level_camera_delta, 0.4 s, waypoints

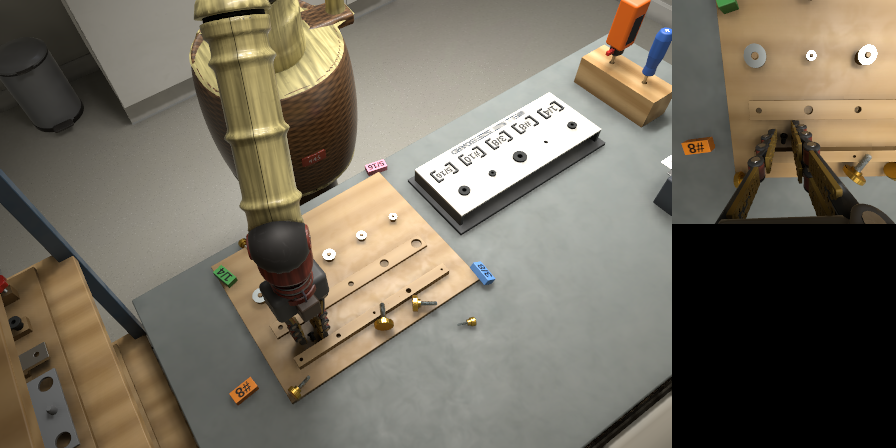R -129 861 391, 1 100 0, 82 0 57, 23. Base. Camera 891, -8 81 58, 100 9 0

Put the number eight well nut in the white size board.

R500500500500499500477 B500500500
